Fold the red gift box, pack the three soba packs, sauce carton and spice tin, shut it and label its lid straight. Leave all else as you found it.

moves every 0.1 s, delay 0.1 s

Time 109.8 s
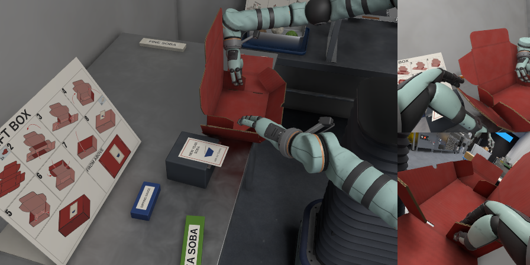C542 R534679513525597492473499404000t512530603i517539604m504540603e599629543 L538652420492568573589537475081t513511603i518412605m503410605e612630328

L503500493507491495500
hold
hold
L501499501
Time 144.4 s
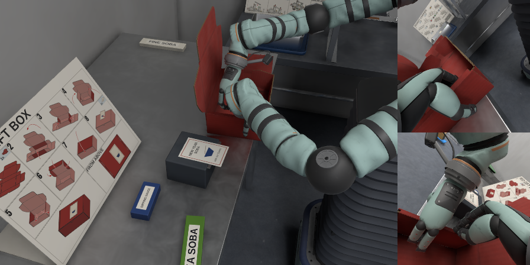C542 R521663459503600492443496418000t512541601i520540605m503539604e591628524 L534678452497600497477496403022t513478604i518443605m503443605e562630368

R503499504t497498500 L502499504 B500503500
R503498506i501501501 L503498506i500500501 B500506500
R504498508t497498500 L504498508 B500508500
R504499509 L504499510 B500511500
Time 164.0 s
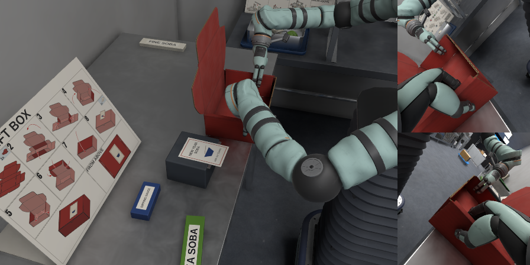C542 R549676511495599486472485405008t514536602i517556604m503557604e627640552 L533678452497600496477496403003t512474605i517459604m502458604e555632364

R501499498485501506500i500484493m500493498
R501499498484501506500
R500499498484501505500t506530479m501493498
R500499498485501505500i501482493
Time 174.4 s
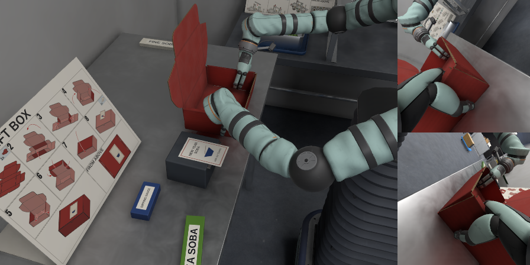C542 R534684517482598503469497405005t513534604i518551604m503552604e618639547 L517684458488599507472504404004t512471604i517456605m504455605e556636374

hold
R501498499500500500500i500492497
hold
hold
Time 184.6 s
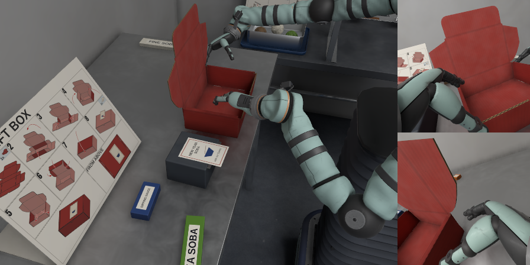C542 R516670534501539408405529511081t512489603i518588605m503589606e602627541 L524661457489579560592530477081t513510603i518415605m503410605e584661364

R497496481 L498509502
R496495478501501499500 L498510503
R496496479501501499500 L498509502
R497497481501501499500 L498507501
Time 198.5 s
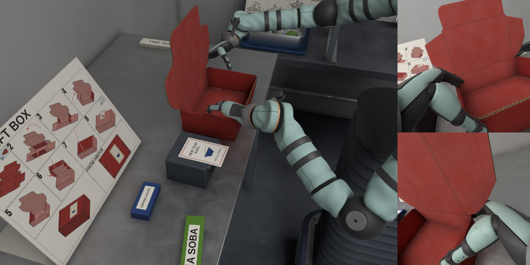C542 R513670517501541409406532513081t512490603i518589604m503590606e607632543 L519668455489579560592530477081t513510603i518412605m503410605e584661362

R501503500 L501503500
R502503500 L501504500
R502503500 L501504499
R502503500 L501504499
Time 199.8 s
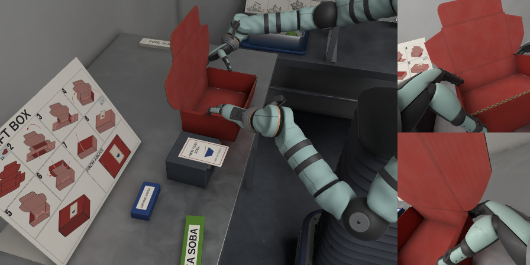C542 R513672518501541409406532513081t516488603i518589604m503590606e606633541 L519670455488578561592532477081t513510603i518413605m505407604e585662362

Rm500489500 Li500504500m498515501
Rm500495500
Rt496508502i500498500m501500500 Lt500499500m498507501
Rt496524502i500487501m500494500 Lm497506500
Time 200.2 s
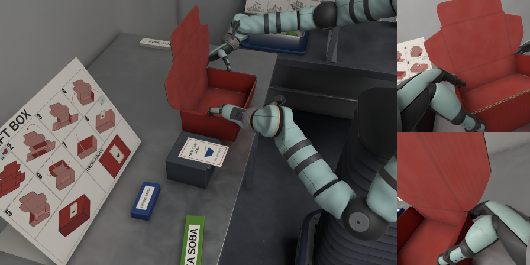C542 R513672518501541409406532513079t518492604i518582605m503584605e606633541 L520670456489579561592531476075t512505604i517420607m506415605e585661362

Rt497541499i499476501m500488500 Li500494498
R501500499t498551494i499470499m500484499 Li500492498m497506501
Rm500488500 Lm497506501
Rt494532487i500469492m500480497 Lt501486502i500502500
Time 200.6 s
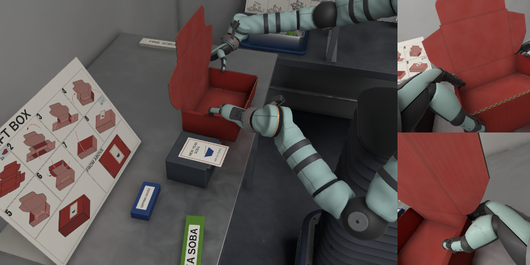C542 R513672518501541409406532514034t524524604i517569607m503573605e605633541 L519670455489579561592531476078t512507604i517416606m506416605e585661362

Rt492515493i500476494 Lt502468501i500516503m498511501
Rt491505498i501481495m500487498 Lt504453495i499528502m498517499
Rt491493503i501493498m500496500 Lt504455492i499525500m497517499
Rt490493503i501497500m500499501 Lt505465486i500520496m499522496
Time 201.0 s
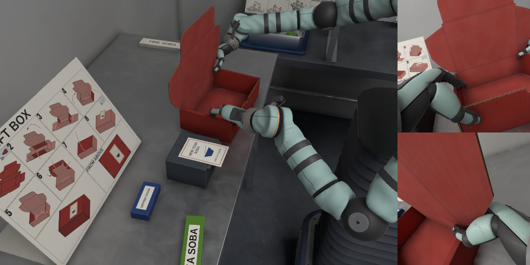C542 R513672518500541409406531514010t524535600i517556604m503559604e606633541 L519671455489579560592531476031t512476604i517436608m505428605e585661362

Rt490494502i500499500m500501501 Lt500509502i501502498m499512501
Rt490494502i500500501m500502501 Lt499527505i501492498m499501501
Rt490494502 Lt499539505i501484500m499490502
Rt491494501i500501500 Lt500528501i500483500m500485501
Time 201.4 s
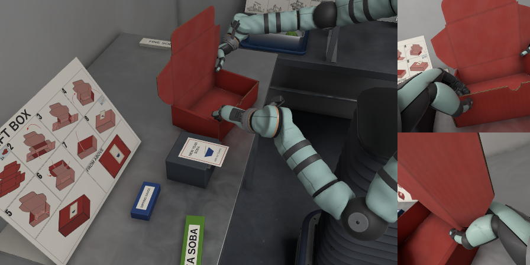C542 R513672518500541409406531514017t523529603i518556605m503560605e606633541 L519671455489579560592531477025t513478604i517441605m503440605e585662363

Rt490494501 Li500484500m500483500
R501499500500500500500t490494501 Lt500506500m500485499
Lm500489499
hold
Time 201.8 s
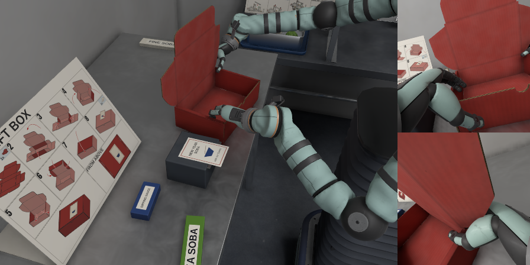C542 R513672518500540408406532514021t521526603i518557605m503561605e606633541 L519671455489579560592530477065t513500604i518423605m503421605e585662363

Lm500501500
Lm500504500
Rt491492501i500504500
Rt489484501i500510500m500506500
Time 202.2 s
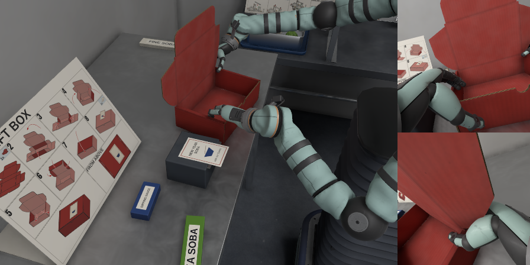C542 R513672518500540408406532514022t521524603i518558605m503561605e606633541 L519671455489579560592531477066t513500604i518422605m503421605e585662363

R503501499501499500500t488476500i500514500m500512500 Lm500502500
R504502499502499500500t487471498i500516500m500516500 Lm500501501
R504503499502498500500t486474496i500512500 Lm500501501
Rt485480495
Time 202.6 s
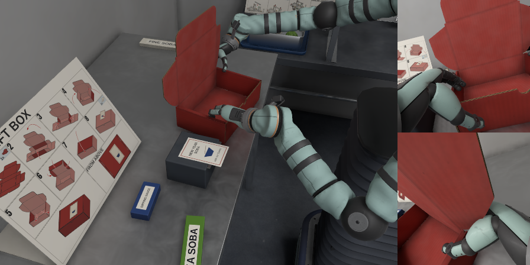C542 R513672518500541409406532514065t519498604i518576605m503576605e606633541 L519671455489579560592531477065t513500604i518422605m504422605e585662363

R503502500t484488496
Rt484495497
Rt487503499
Rt500509502
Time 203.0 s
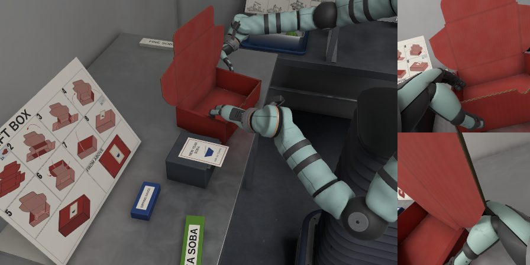C542 R514673518501541409406532513078t503487600i518578605m503578605e606633541 L519671455489579560592530477065t513500604i518422605m504422606e585662363

Rt508512504
Rt510511503
Rt508509502
Rt506506501
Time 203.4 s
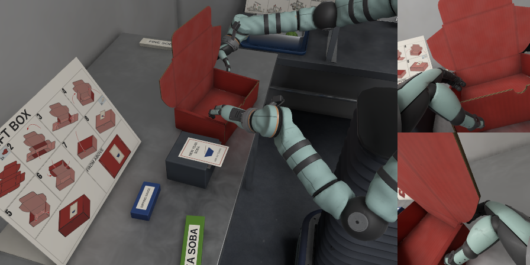C542 R514673518501541409406531513066t511500604i518578605m503578605e606633541 L519671455489579560592531477065t513500604i518422605m504423606e585662363

Rt504504501
hold
Rt501500500
Rt499498500
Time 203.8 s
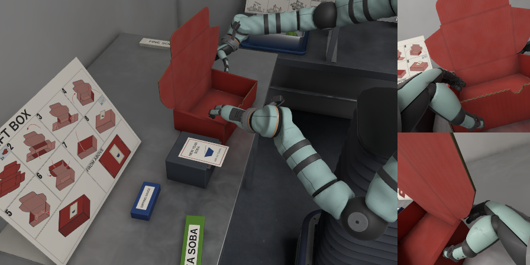C542 R514673518501541409406531513063t514503604i518578605m503578605e606633541 L519671455489579560592530477065t513500604i518422605m504423606e585662363

R503498502t499497500 L501494499t500496500i500504500m500503500
R507497512 L501482500499502501500t500490500i500510500m500509500
R511496521t499499500 L501474500498505502500t500488500i500512500m500512500
R513496524501500500500 L499478499496510504500t500488500i500512500m500512500
R514494523502499501500 L496486499495514506500t500490500i500505500m500506499
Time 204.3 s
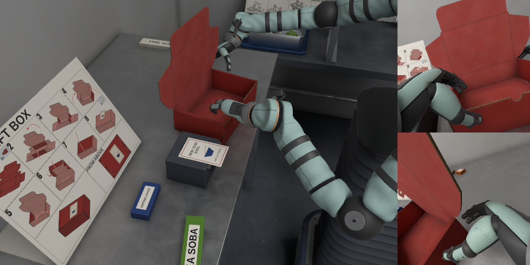C542 R517672525501542409406531513065t513500604i518578605m503578605e609633544 L519664455491580559590532471045t513490605i518433605m504432606e579657360

R517492520506497502500 L494490498494515507500t500497500i500505500m500505499
R518490517510495503500 L494492497494516507500t500497500
R518488513511494504500 L494493497495516507500t500496499i500504499
R517488508511494504500 L494494497494515507500t500501500i500501500m500500501
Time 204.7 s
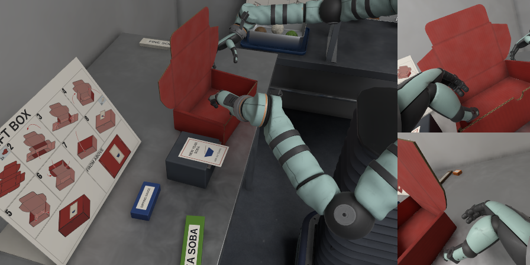C542 R523670534504552414404526511065t513500604i518578605m503578605e616630552 L517660455495585553577537448032t513484605i518439605m504439605e569645354

R516488507512494504500 L494494498494515507500t500495499i500503500m500501500
R515489507512493504500 L495495498494516506500t500500501i500499500
R514489506512493504500 L495495498494516506500i500499500
R513489505511494504500 L494496498494515506500t500502500
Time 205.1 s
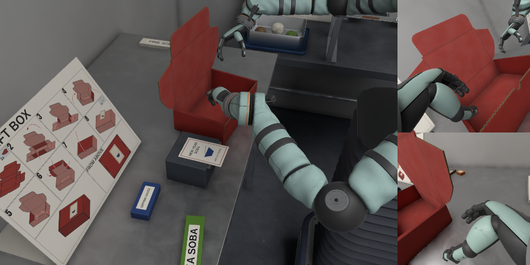C542 R530666538508567426402519506065t513500604i518578605m503578605e623627558 L514659454498589546558539429028t513481605i518441605m504439605e561633351

R513489504511494503500 L495496498494515507500
R511490504512493503500 L495496499494515507500
R509490503512493504500 L495498499494515507500
R508490502512494504500 L496499499494515507500
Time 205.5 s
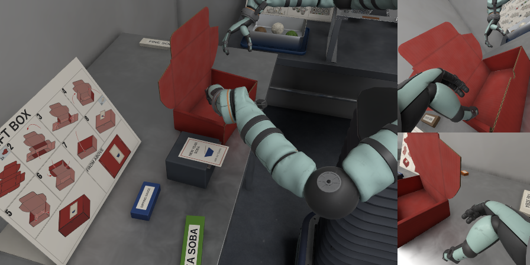C542 R535662540510579440401513500065t513500604i518578605m503578605e627623561 L511658453498592538537536414030t513482604i518440605m504440605e557626354

R507491501512494504500e504489506 L497499500494516507500
R506491500511494504500 L496499500494516507500
R505491500511494504500 L496500500495515507500
R505491500512494504500 L497501500495515507500
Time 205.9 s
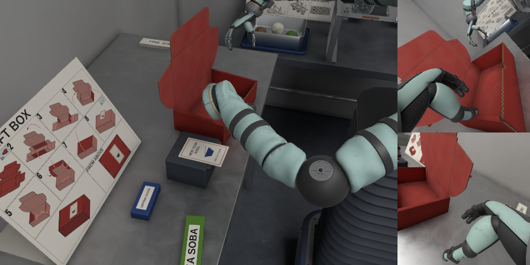C542 R537660542509589456400507493065t513500604i518578605m503578605e630619564 L509658453496595531511531406030t513483604i518440605m504440605e554626359

R506491500512493504500 L497501500494515507500
R506491500512493504500 L496502499493515507500
R505491500512494504500 L496502500493515507500
R505492500512494504500 L497502500494515507500
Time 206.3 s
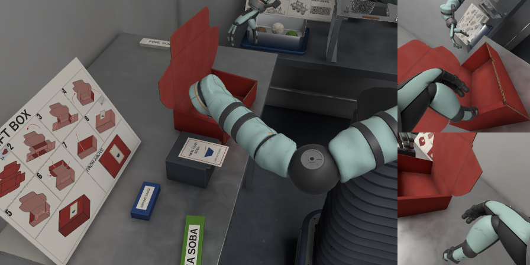C542 R539656543506597477402502483065t513500604i518578605m503578605e632616566 L506660453492597522483521404030t513483604i518440605m504440605e551624366

R505492500512494504500 L497502500494515507500
R505492499512494504500 L497502500494515507500
R505491499512494504500 L497502500494515507500
R505492499510495503500 L497501499494513506500
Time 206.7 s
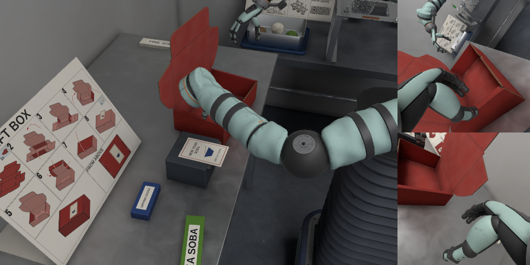C542 R541654544502600493403500475065t513500604i518578605m503578605e634613567 L505662453487598517462511408030t513483604i518440605m504440605e549622373

R503495500505497502500 L499500499
hold
R501499499 L501499499500500501500
hold
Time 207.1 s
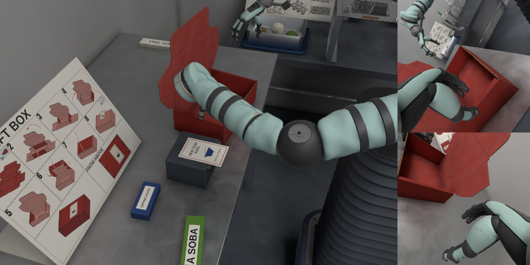C542 R542653544500600500404500471065t513500604i518578605m503578605e635612568 L504662453484598514454505412030t513483604i518440605m504440605e548621375

L501499499500500500500
hold
R501498499
R501498499501500500500 L501501499
L501512499
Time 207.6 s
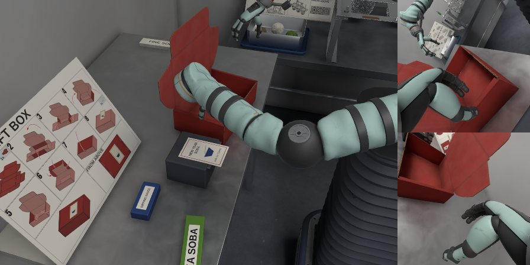C542 R542653544500600501404500471065t513500604i518578605m503578605e635612568 L504664453484598514453505412030t513483604i518440605m504440605e548621376

L501521498
L501523498
L501521499501500500500
L501520498502500500500
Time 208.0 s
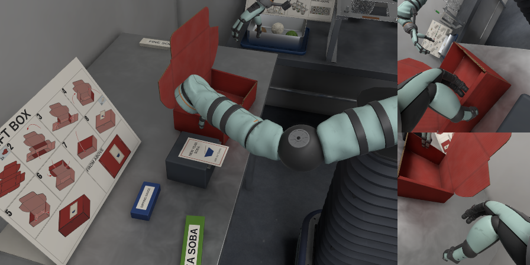C542 R542653544500600501404500472065t513500604i518578605m503578605e635612568 L504673453484598515453506412030t513483604i518440605m504440605e550626377

L501520498502499499500
L501520499
L501516499501500500500
L502508499
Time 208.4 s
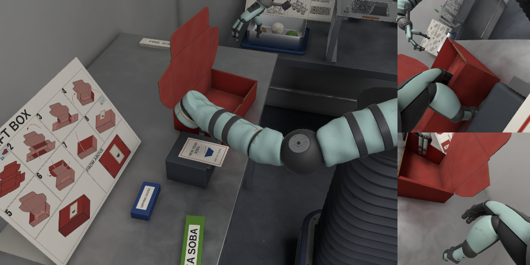C542 R542653544500600501404500472065t513500604i518578605m503578605e635612568 L504682453486598517454508412030t513483604i518440605m504440605e552630380

hold
L501498499
hold
Lt500496500i500503500m500503500
Lt500495500i500504500m500504500
Li500504500m500504500
